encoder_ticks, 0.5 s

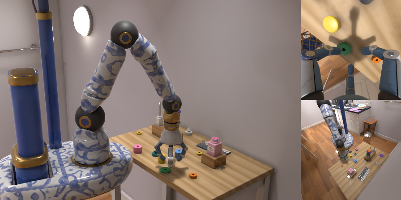R joints 33 18 21 136 -13 27 56, 366 -72 44, 1 0 -100, 55 -84 0, 55, tips 0 -36 137, 31 17 137, -31 17 137. Torso joints 514. Base. Camera -187 -1230 725, 35 88 -31, 93 -37 0
2425,2251,2292,3596,1895,2360,2684,55,0,-36,137,31,17,137,-31,17,137,514,0,0,2048

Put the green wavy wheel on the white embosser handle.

2429,2223,2296,3639,1907,2349,2679,55,0,-35,137,31,18,137,-31,18,137,514,0,0,2048
